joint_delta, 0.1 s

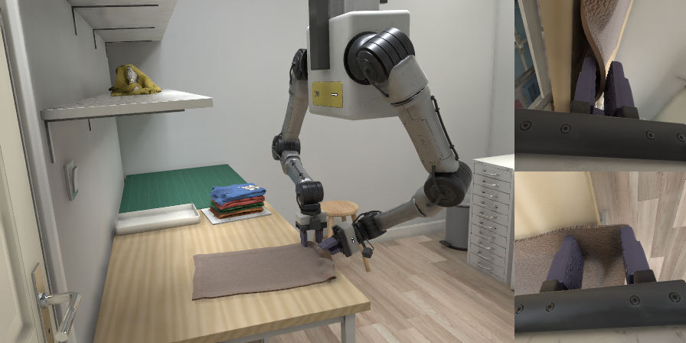R joints 6 38 -87 114 7 -77 -3, 101 -129 15, 1 0 -100, -100 1 -1, 42. L joints -31 5 -58 77 -112 -63 27, 100 -14 30, 95 -1 -31, 31 0 95, 13. Torso joints 527. Base. Camera 608 1152 576, -24 -95 -22, -96 26 -6

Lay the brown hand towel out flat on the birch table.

R499498499493507503498499 L495510507521508506491498
